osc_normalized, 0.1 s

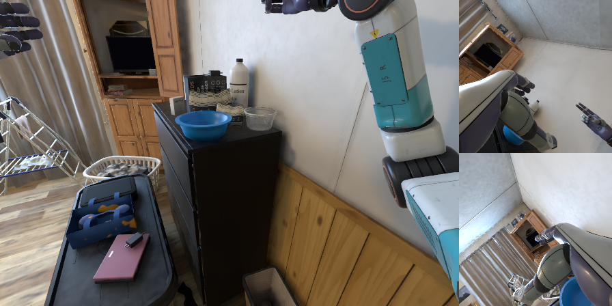R 548 -292 404, 65 76 -1, 74 -62 26, 93, tips 15 -10 122, 24 103 119, 6 105 123, -9 32 80, -18 33 72. L 534 66 311, -2 -100 4, -93 1 -37, 93, tips 15 10 122, 21 -103 119, 4 -105 123, -13 -106 119, -28 -101 98. Camera 139 -42 276, 79 -41 -45, -46 -89 0

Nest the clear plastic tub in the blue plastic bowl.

[0.055, -0.019, -0.032, 0.049, 0.092, -0.065, -0.83, 0.000, 0.021, 0.000, 0.000, -0.020, 0.007, 0.000, -0.020, 0.000, 0.000, 0.000, 0.000, 0.000, 0.000, 0.000, 0.000, 0.000, 0.000, 0.000, 0.000, 0.000, -1.00, 0.000, 0.000, 0.000, 0.000, 0.000, 0.000, 0.000, 0.000, 0.000, 0.000, 0.000, 0.000, 0.000, 0.000, 0.000]
